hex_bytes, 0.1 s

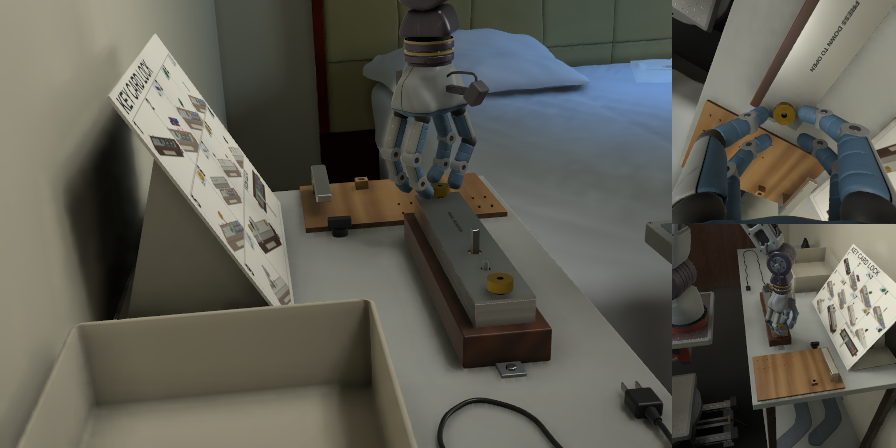R 102 323 984, 0 100 0, -78 0 -63, 31, tips 18 -24 146, 18 23 146, -18 23 146, -18 -23 147. Camera 1205, -2 36 93, 100 5 0

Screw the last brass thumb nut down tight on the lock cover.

8088328037FF80253EBF9800800800800800800800800800800800800
